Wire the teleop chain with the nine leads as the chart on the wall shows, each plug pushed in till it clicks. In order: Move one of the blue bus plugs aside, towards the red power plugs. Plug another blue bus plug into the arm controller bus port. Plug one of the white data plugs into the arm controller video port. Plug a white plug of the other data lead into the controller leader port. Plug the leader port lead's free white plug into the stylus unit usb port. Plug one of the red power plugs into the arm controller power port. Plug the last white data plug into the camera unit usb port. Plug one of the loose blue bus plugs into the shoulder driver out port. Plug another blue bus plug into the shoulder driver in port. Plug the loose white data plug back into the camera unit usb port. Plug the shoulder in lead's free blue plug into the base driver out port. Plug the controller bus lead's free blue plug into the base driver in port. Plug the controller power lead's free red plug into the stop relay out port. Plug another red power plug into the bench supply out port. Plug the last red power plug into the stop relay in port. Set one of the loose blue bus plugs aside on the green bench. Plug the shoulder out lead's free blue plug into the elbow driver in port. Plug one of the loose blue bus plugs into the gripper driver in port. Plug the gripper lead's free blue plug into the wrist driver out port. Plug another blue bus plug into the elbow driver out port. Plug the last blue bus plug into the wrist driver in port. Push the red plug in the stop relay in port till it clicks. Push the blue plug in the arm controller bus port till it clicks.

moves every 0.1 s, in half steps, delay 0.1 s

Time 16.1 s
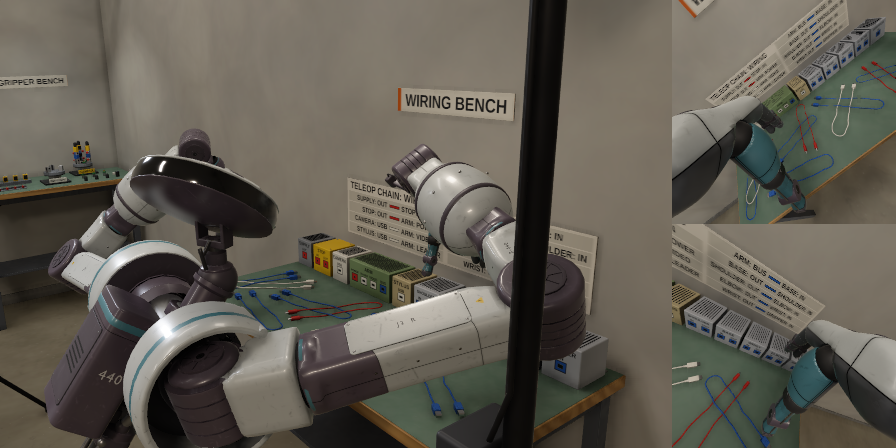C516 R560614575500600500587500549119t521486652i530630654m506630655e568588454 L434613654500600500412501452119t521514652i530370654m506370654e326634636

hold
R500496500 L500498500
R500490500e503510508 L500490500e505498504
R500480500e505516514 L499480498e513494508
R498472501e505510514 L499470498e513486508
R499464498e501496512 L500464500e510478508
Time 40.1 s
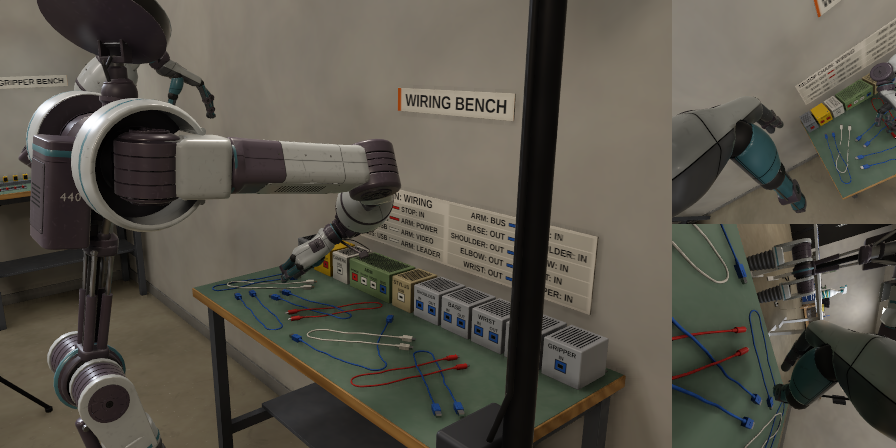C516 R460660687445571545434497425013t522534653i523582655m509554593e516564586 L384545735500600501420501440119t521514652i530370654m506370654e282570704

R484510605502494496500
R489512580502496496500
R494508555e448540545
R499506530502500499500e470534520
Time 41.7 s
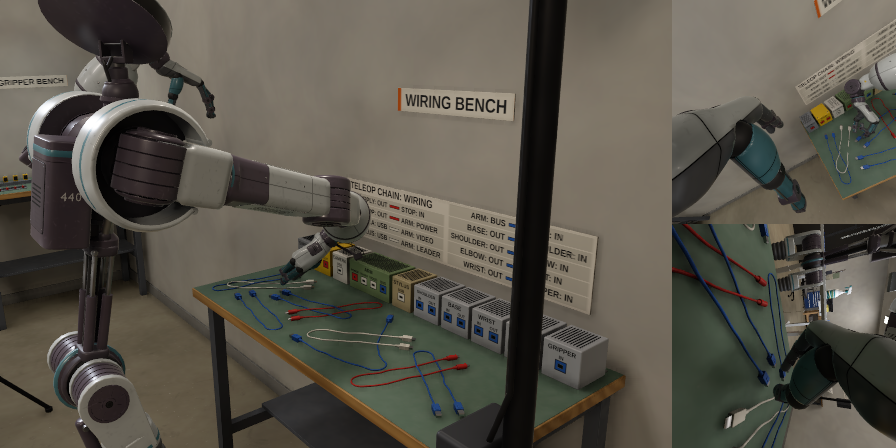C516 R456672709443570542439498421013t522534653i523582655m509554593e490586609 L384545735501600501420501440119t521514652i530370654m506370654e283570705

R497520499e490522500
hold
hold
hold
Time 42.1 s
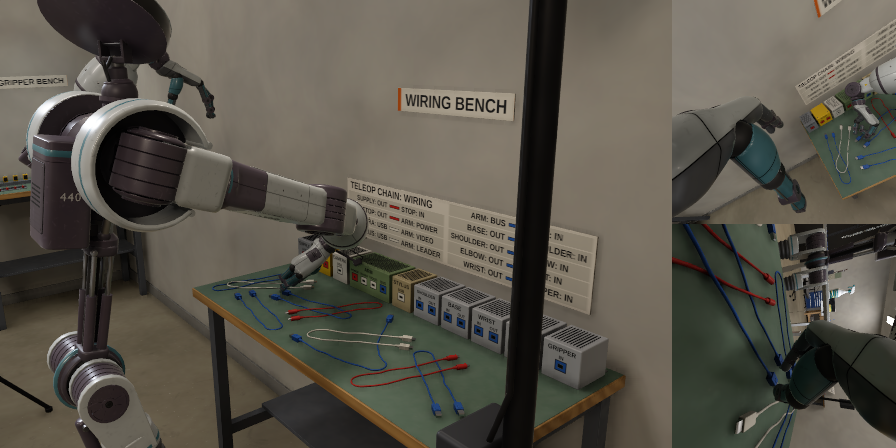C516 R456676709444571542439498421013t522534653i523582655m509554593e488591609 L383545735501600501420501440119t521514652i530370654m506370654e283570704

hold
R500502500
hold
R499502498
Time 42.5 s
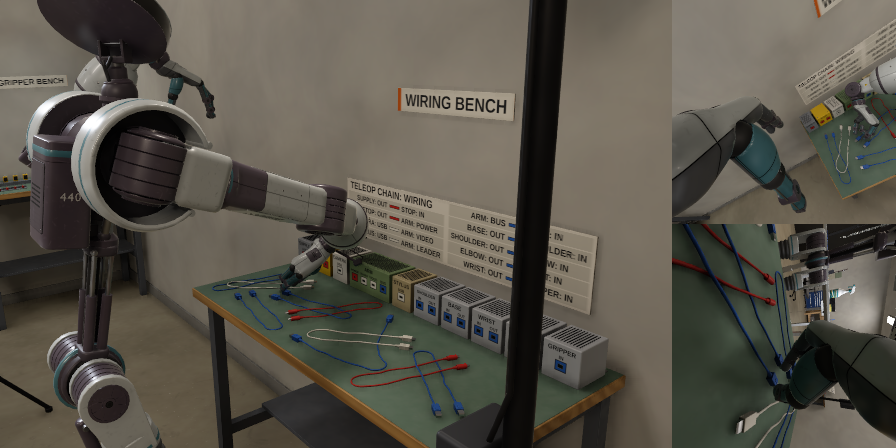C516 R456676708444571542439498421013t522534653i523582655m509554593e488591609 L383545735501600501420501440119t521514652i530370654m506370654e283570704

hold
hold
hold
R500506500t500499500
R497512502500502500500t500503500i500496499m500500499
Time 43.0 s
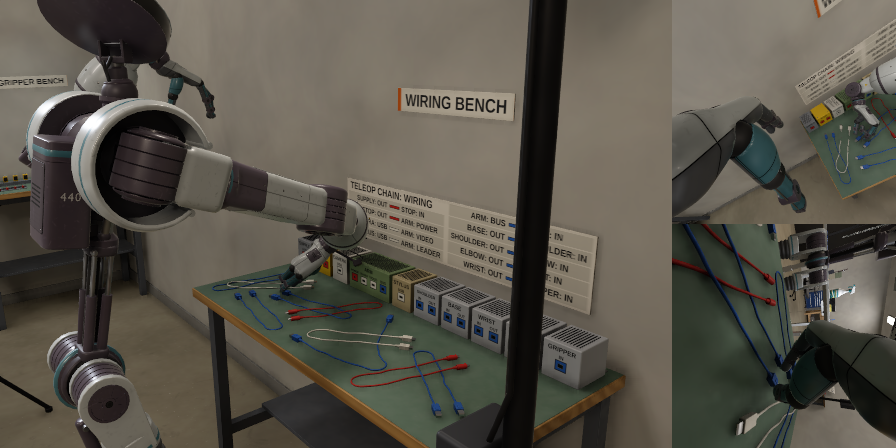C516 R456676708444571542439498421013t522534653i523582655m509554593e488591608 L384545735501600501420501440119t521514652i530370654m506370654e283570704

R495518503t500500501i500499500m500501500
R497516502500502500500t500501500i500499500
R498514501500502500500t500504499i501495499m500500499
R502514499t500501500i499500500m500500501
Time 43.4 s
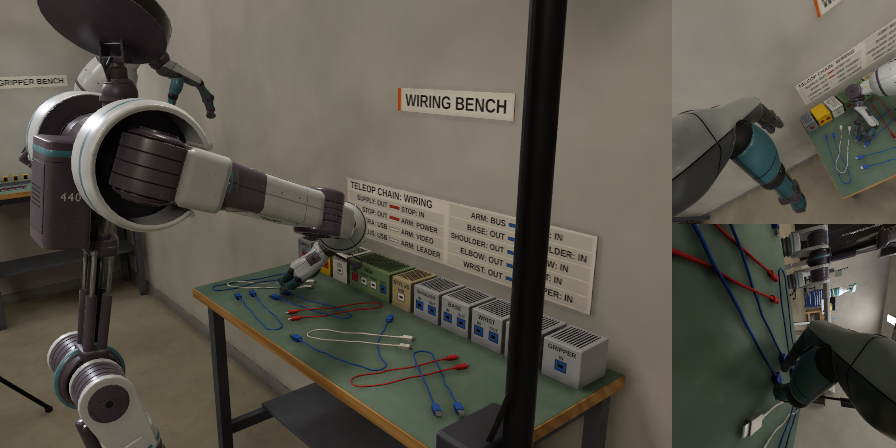C516 R455679709444571543438498422012t522535653i523581655m509555593e486593609 L384545735501600500420501440119t521514652i530370654m506370654e283570704

R500512500t500504499i500497499m500500499
R500508500t501507499i501495499m500500496
Rt500499501i500501501m500500501
R500504500500500500500t500499500i500500501m500500501
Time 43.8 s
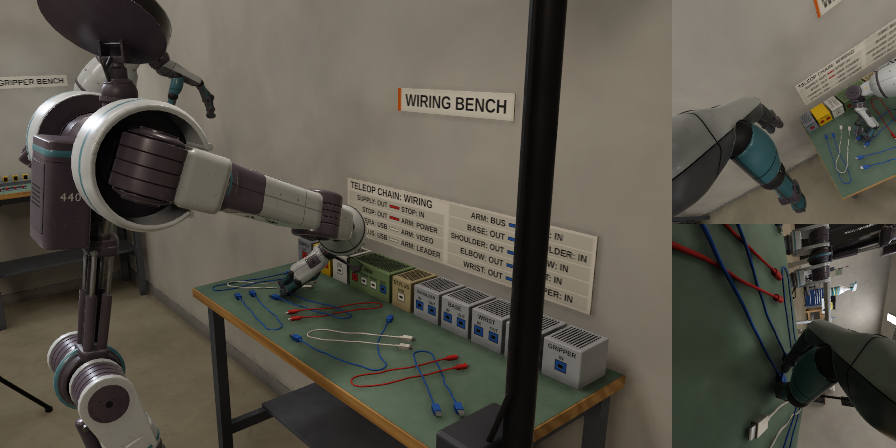C516 R455681709444571543437498422006t522540652i523578654m509555591e485594609 L384545735501600501420501440119t521514652i530370654m506370654e283570704

Rm500500499
Rt500498500i500502500m500500498
Rt500497501i500503501m500500501
Ri500504501
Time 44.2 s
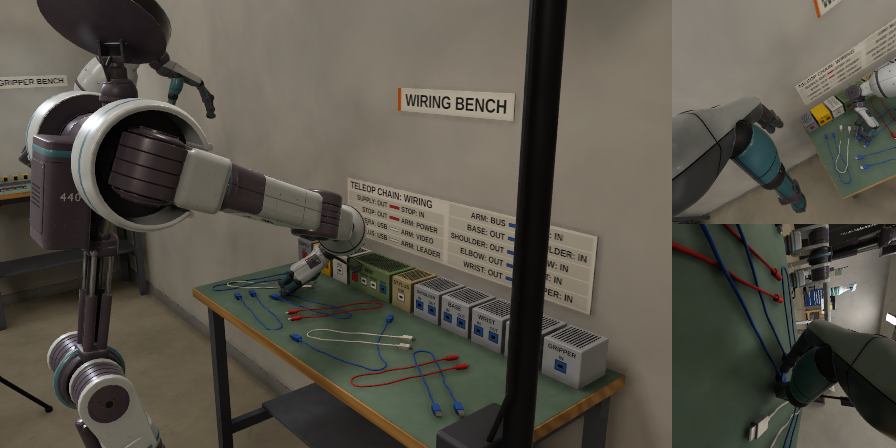C516 R455681709444571543437498422007t522538653i523577654m509555590e484595609 L384545735501600500420501440119t521514652i530370654m506370654e283570704

R500504500i499504501
Rt500504500i500499500
R497500499t500506500i500496500
Rt500506500
Rt500505500i500496500
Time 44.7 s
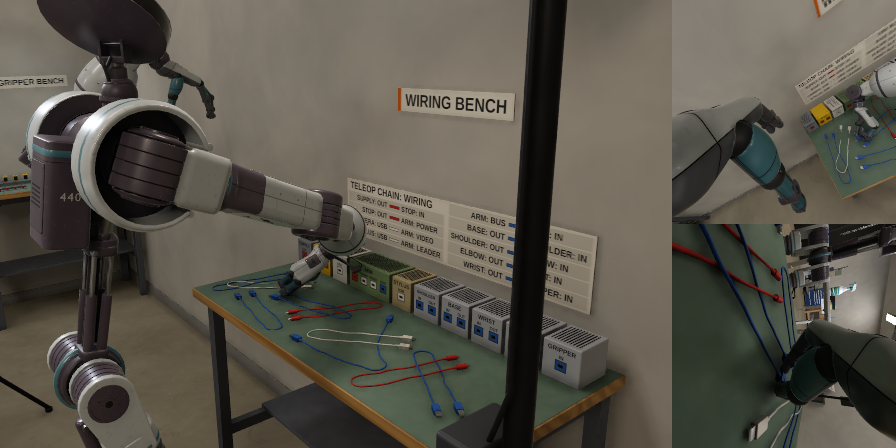C516 R455681708444571543437498422004t521540653i524576655m509555592e485595609 L384545735501600500420501440119t521514652i530370654m506370654e283570704

Rt500501500i500499500
Rt501505498i501494498m500500499
Rt501510497i502489497m500499496e498510497
Rt501507498i501492498
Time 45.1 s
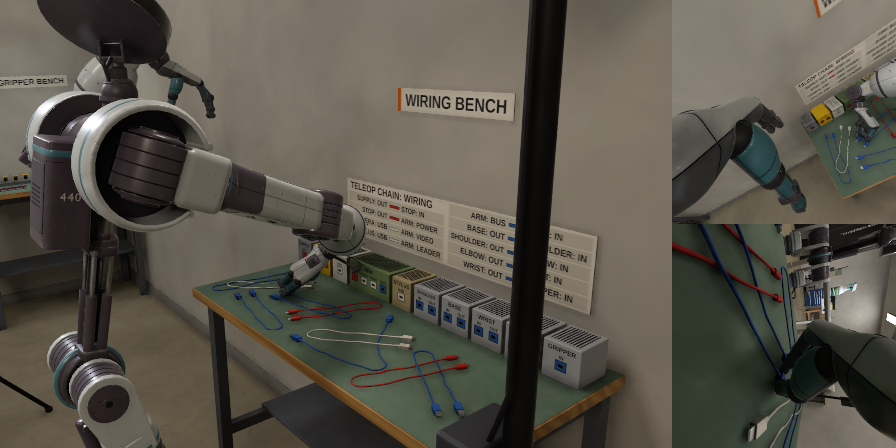C516 R455681709444571543437498422002t521542653i524575655m509555592e485594609 L383545735501600501420501440119t521514652i530370654m506370654e283570704

R500498500t501505499i501495499m500500496
R501494502t501507498i501494498m500500496e504506495
R500486500t501506498i501495498m500500496e508508490
R500478500m500500496e511504488
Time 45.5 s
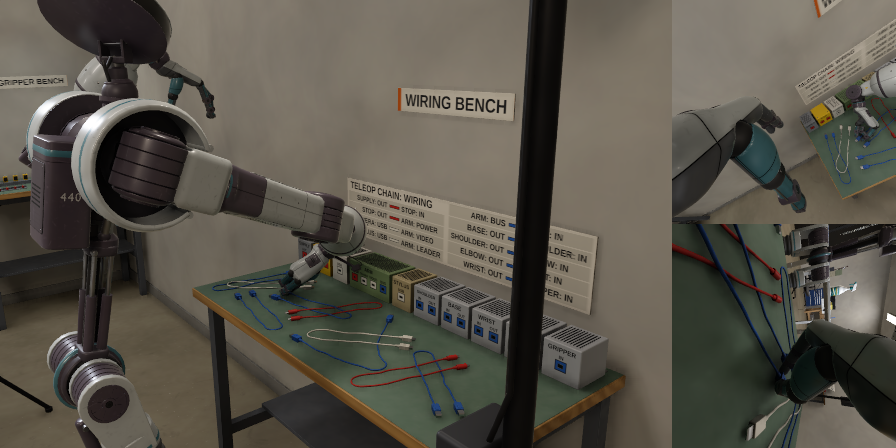C516 R455680709444571543437498422001t521542653i524574655m509554586e485596608 L384545735501600500420501440119t521514652i530370654m506370654e283570704

R500472500m500500496
R498474501m500500496
R500478500
R501480502m500501498
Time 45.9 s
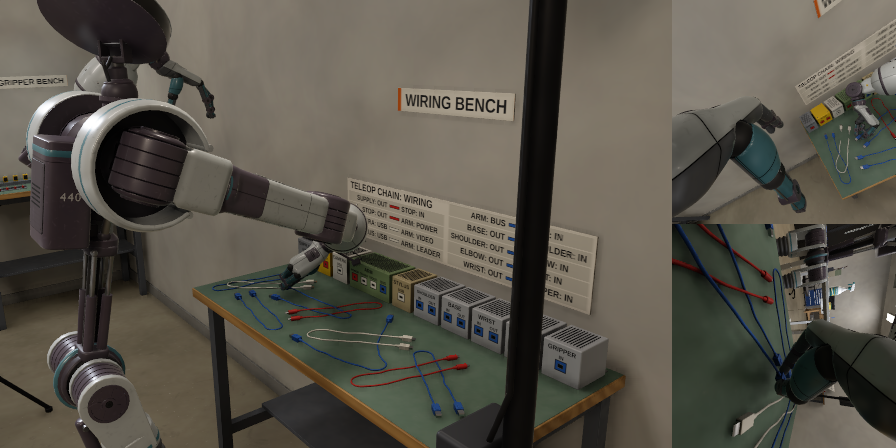C516 R455675709444571543437498422001t522542653i524574654m509554581e488596606 L383545735501600501420501440119t521514652i530370654m506370654e283570704

R500488500
hold
hold
hold
R500500500
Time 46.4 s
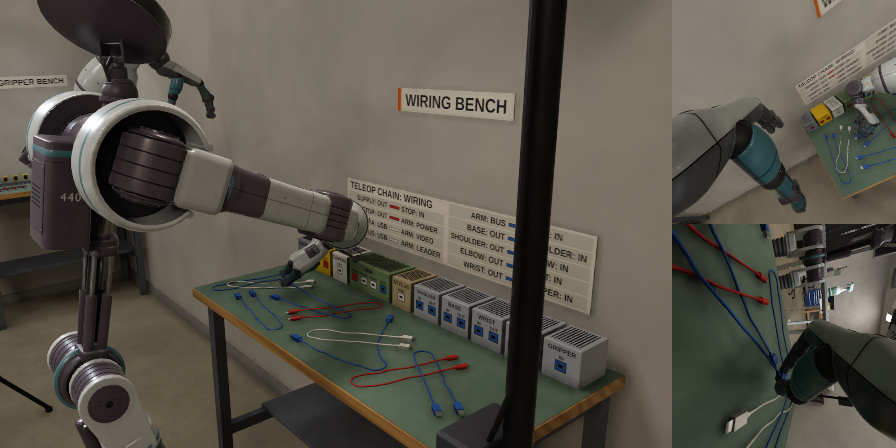C516 R455673709444571543437498422002t522542653i524574654m509555580e490594605 L383545735501600501420501440119t521514652i530370654m506370654e283570704

hold
R501498502
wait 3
R512492497500504500500
R527482494500510500500
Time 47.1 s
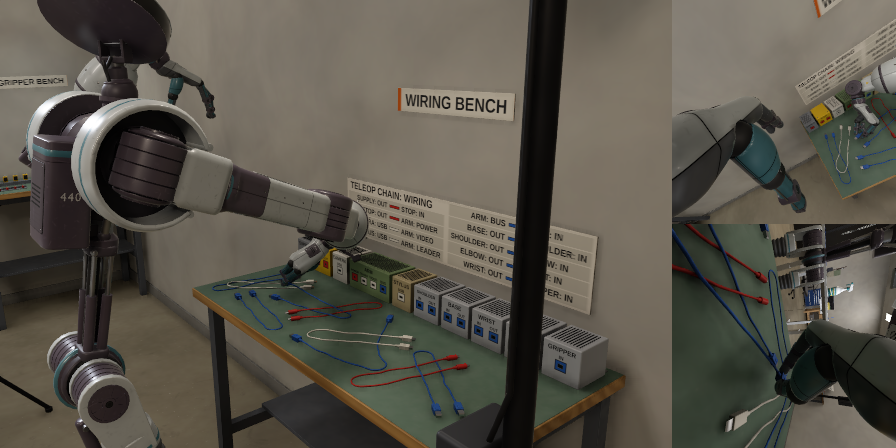C516 R455672709444571543437498422002t522542653i524574654m509555580e489594606 L384545735501600501420501440119t521514652i530370654m506370654e283570704

R543478488503520501500
R546484483508528504500
R551490480514534507500t501507498i501492498
R551492480522536507500t501508498i501491498m500501499
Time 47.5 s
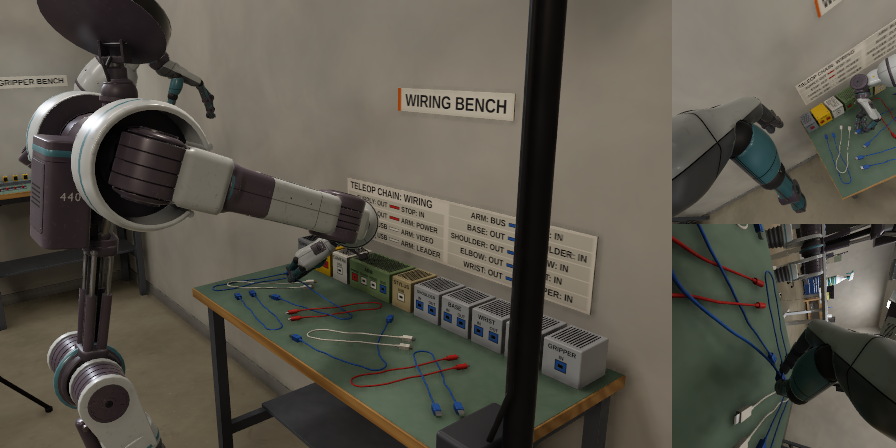C516 R463669708450570551428499431002t522542653i524574654m509555580e499593596 L383545735501600500420501440119t521514652i530370654m506370654e283570704

R548496482519542507500t501510497i501490497
R544496482513548508500t502511497i502489496
R539496483508552509500t502513497i502487496
R540494485506552508500t502513496i502488496
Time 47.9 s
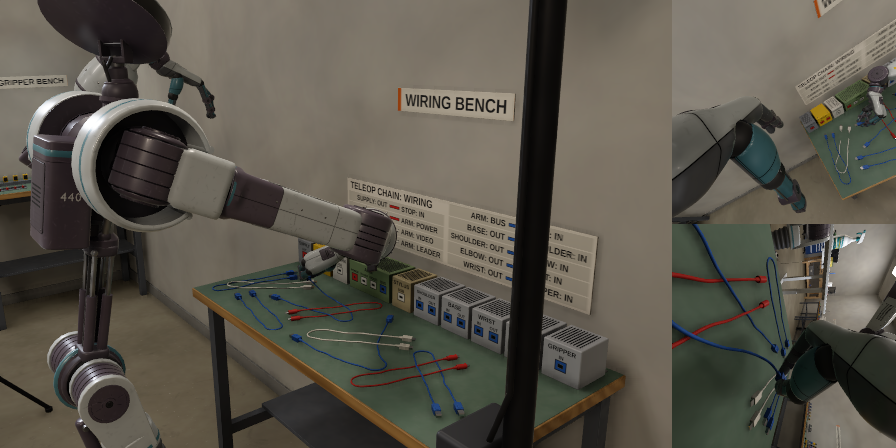C516 R473667705465561571411502454002t521542653i524574654m509556579e511598575 L384545735501600500420501440119t521514652i530370654m506370654e283571704

R539496483504550509500
R539496483501550509500
R538496481498552508500
R538492481498552508500
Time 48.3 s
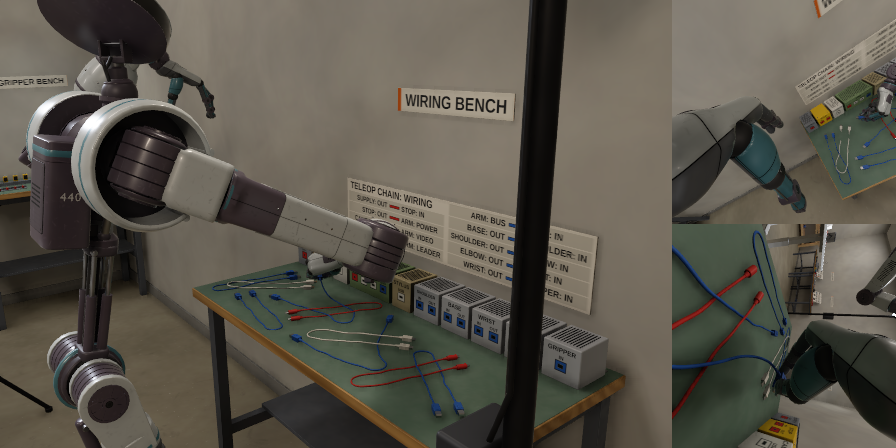C516 R482666703489559580401497488001t522543653i524574654m509556579e517601558 L384545735501600500420501440119t521514652i530370654m506370654e283571704

R540494478496552508500
R544492475494552509500
R539492476494546506500
R532494476493538504500
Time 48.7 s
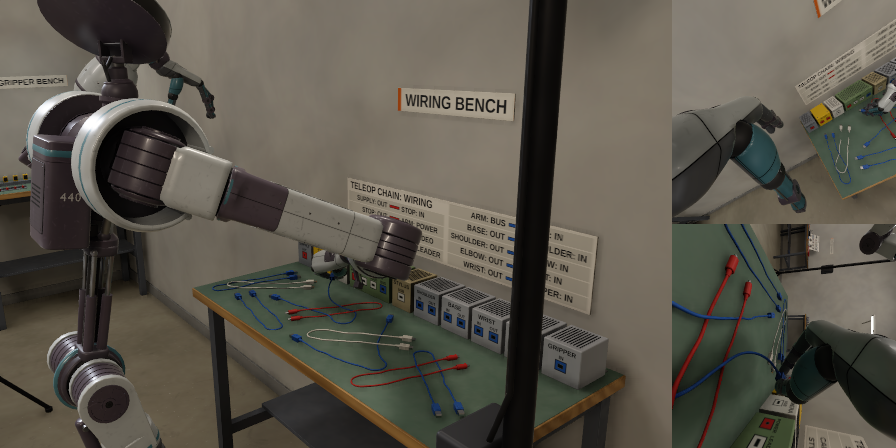C516 R492665699515562577404492525001t522543653i524574654m509556579e523594547 L383545735501600500420501440119t521514652i530370654m506370654e283570704

R529494478493534504500
R527490479493532504500
R528494476492532503500
R533492473490532500500e502354567
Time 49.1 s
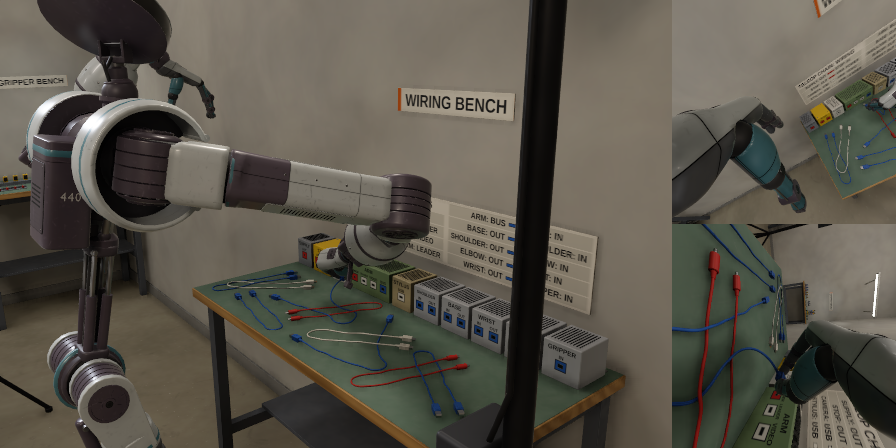C516 R498664694531566568413490549001t522543653i524574654m509556579e529572550 L384545735501600501420501440119t521514652i530370654m506370654e282570704

R534492472490532500500e491376562
R531496471490532500500e486396558
R545496474489532498500e485418546
R558498478489532495500e489448527
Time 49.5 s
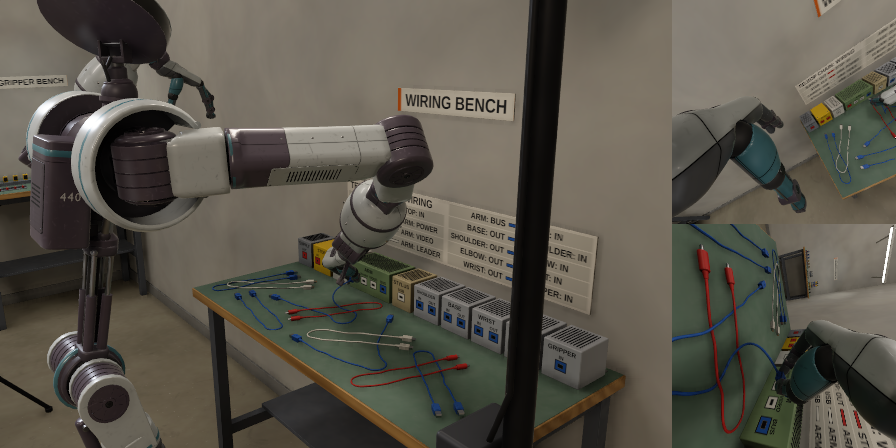C516 R506663688545570555427493568001t522543653i524574654m509556579e528547561 L383545735501600500420501440119t521514652i530370654m506370654e283570705

R558500492492524496500e494482509
R544504504496514498500e500506500
R524506508t502510497i502489496e502514499
R508502504500502500500t501506499i501493498m500500499e502508499
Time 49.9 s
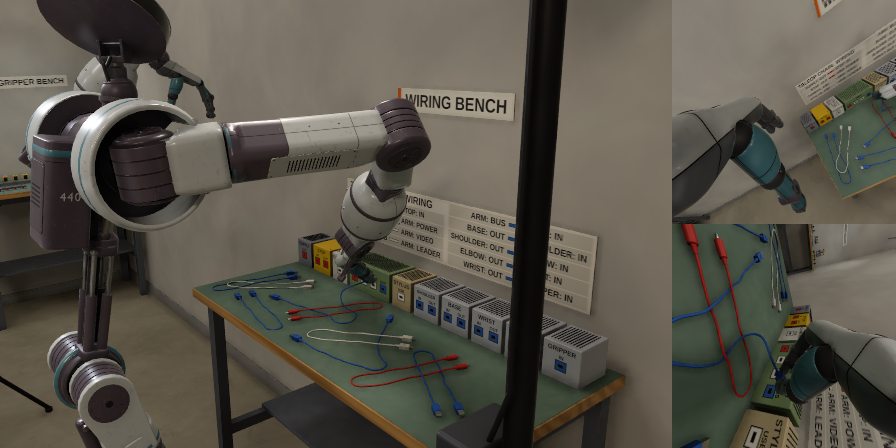C516 R517663685555572543439498579001t522543653i524574655m509556579e527543563 L383545735501600501420501440119t521514652i530370654m506370654e282570704

Rt501504499i501495499
Rm500499500
hold
Rm500500501
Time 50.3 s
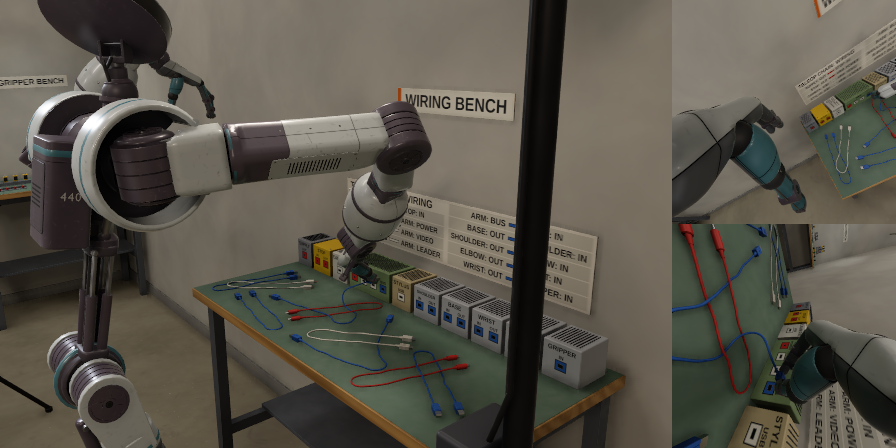C516 R518663686555572543440498580002t522542653i524574655m509556578e528544563 L383545735501600500420501440119t521514652i530370654m506370654e283570704

hold
hold
hold
R500500500
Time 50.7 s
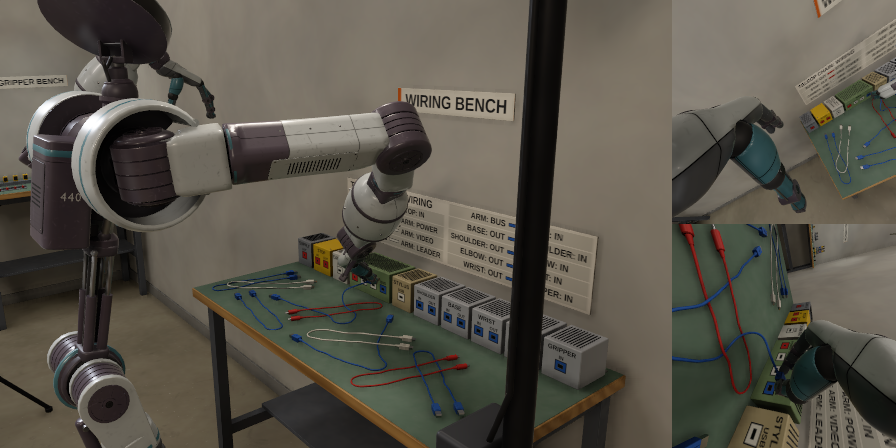C516 R518663686555572543440498580002t522542653i524574655m509556579e528544563 L383545735501600500420501440119t521514652i530370654m506370654e283570704

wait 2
R500502500
R500516500e503526493
R497532499502502499500e505550487
R499542498
R501538502503500498500t500506499i500493498
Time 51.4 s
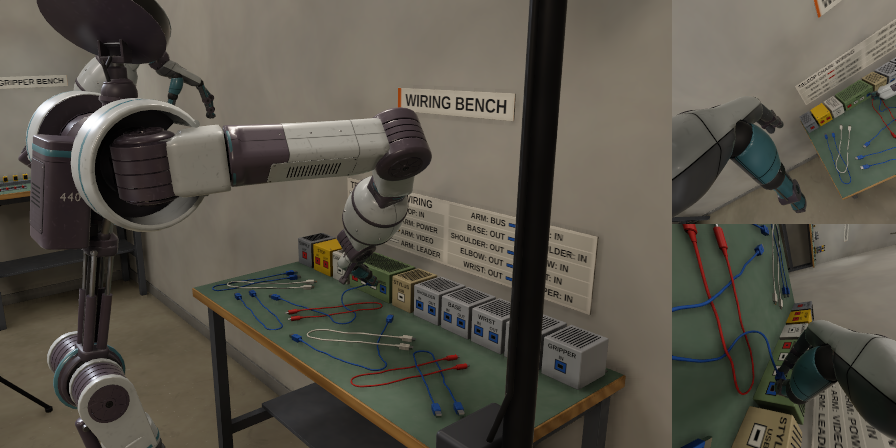C516 R518666686555571543440498580002t522542653i524574655m509556579e528548562 L383545735501600500420501440119t521514652i530370654m506370654e282570704

R507528507t500505499i500494498
R507522507
R506508506
hold
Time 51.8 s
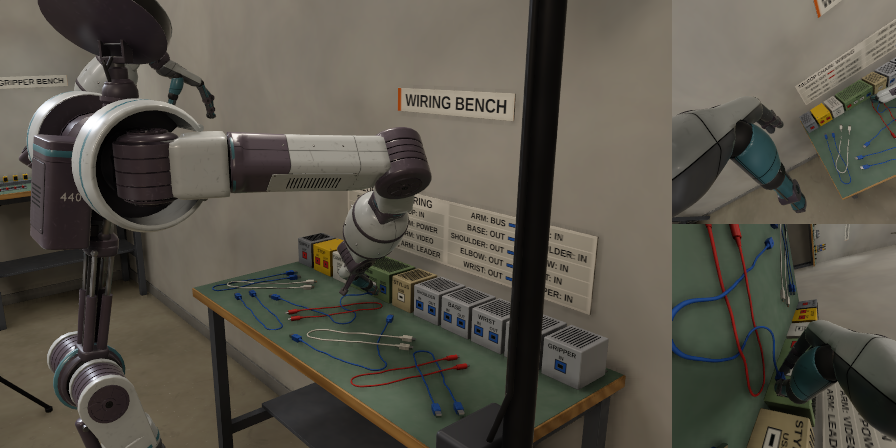C516 R519673687556570543441498580002t522542653i524574655m509556579e528556561 L384545735501600501420501440119t521514652i530370654m506370654e283570704

hold
hold
hold
hold
hold
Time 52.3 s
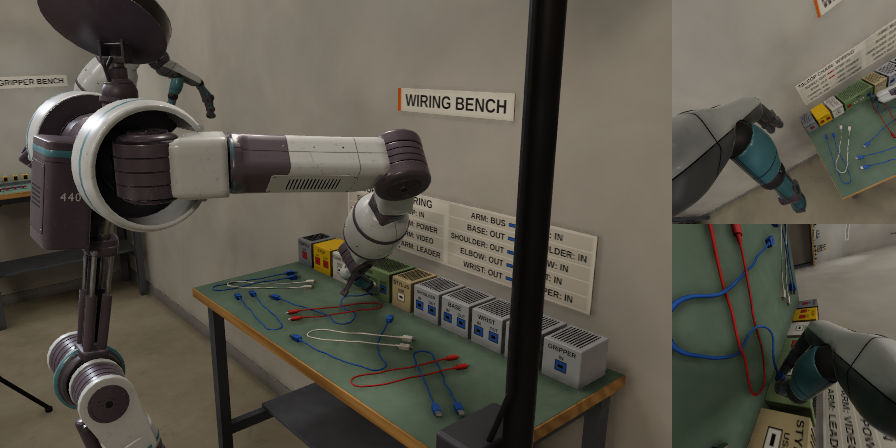C516 R519673687556570544440498580002t522542653i524574655m509556579e528557561 L384545735501600501420501440119t521514652i530370654m506370654e283570704

hold
hold
R500500500
hold
hold
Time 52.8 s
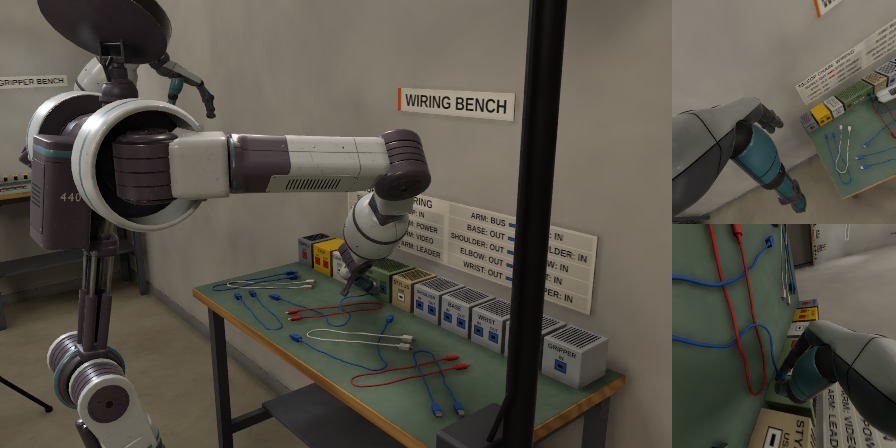C516 R519673687556570544440498580002t522542653i524574655m509556579e528557561 L384545735501600500420501440119t521514652i530370654m506370654e283570704

R503498501
R504498502
R505498504
R505500504
R505500504
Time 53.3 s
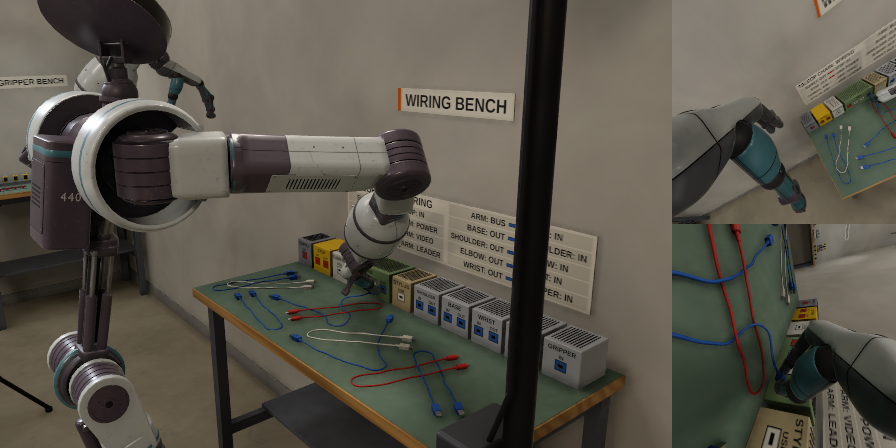C516 R520673687556570544441498580002t522542653i524574655m509556579e528557561 L384545735501600501420501440119t521514652i530370654m506370654e283570704

R505500504
R505500504
R506500506
R506500506
